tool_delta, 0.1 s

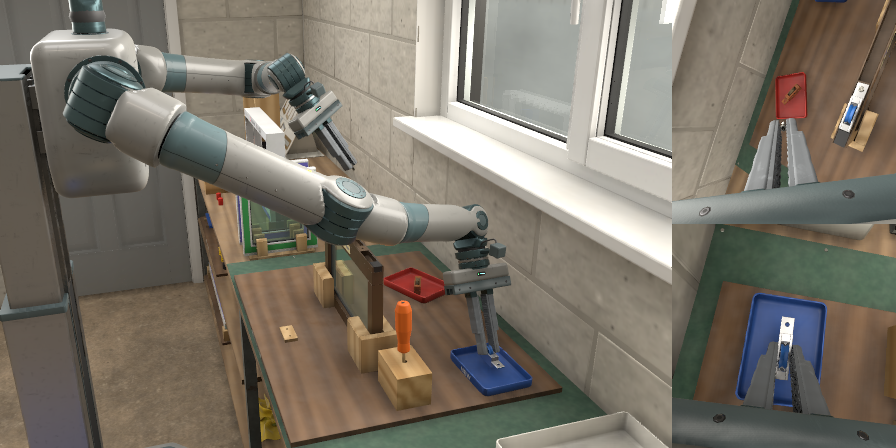R 301 718 1157, 14 90 -41, -95 0 -31, 16. L 24 427 1525, 55 84 -1, -62 40 -67, 8. Base. Camera 782, -1 36 93, 100 1 0

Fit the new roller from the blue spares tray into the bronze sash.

R507504480505500490484 L500500500500500500492 B500500500
